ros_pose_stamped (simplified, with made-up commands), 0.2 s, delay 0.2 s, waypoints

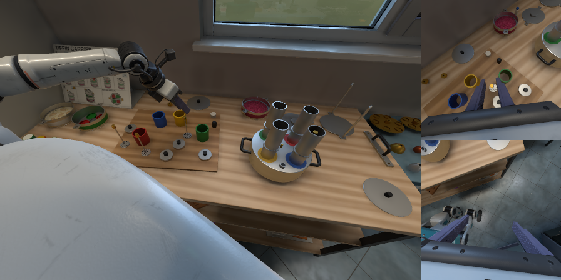R 269 -349 305, 0 0 -100, 0 -100 0, 128. L 482 433 171, 49 -5 -87, -11 -99 0, 30. Base. Head 36 49. Camera 133 46 558, 53 39 -75, 59 -81 0
right_pose: {position: {x: 0.2694, y: -0.3492, z: 0.3051}, orientation: {x: 1.000, y: -0.001, z: 0.000, w: 0.000}}
right_gripper: {position: 0.1280}
left_pose: {position: {x: 0.4820, y: 0.4330, z: 0.1713}, orientation: {x: 0.965, y: -0.052, z: 0.257, w: 0.013}}
left_gripper: {position: 0.0301}
base: {forward: 0.0000, left: 0.0000, turn_left: 0.000}
head: {pan: 0.630, tilt: 0.849}

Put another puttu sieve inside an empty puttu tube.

right_pose: {position: {x: 0.2702, y: -0.3485, z: 0.3050}, orientation: {x: 1.000, y: -0.001, z: 0.000, w: 0.000}}
left_pose: {position: {x: 0.4820, y: 0.4330, z: 0.1613}, orientation: {x: 0.965, y: -0.052, z: 0.257, w: 0.013}}
base: {forward: 0.0000, left: 0.0000, turn_left: -0.001}
head: {pan: 0.616, tilt: 0.848}
